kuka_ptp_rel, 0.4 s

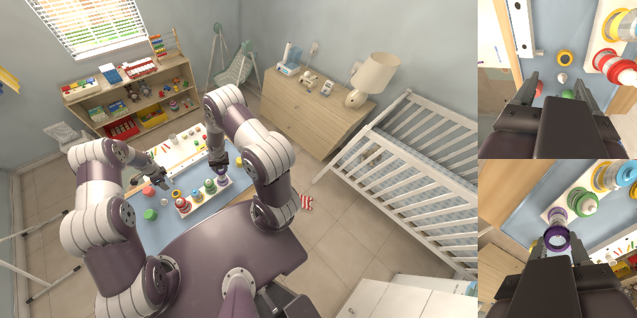R joints -7 26 41 98 0 15 -152, 392 -152 203, 0 0 -100, 38 93 0, 47. L joints -6 53 21 81 2 25 -85, 495 137 160, 0 -1 -100, -100 0 0, 72. Torso joints 863. Base. Camera 0 -37 944, 46 -26 -85, -50 -87 0

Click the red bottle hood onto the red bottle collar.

R: PTP_REL {A1 0.05, A2 0.02, A3 -0.01, A4 0.00, A5 0.05, A6 0.00, A7 -0.10}
R: GRIP(37.0)
L: PTP_REL {A1 8.53, A2 10.39, A3 -4.03, A4 -11.72, A5 -0.60, A6 5.53, A7 22.99}
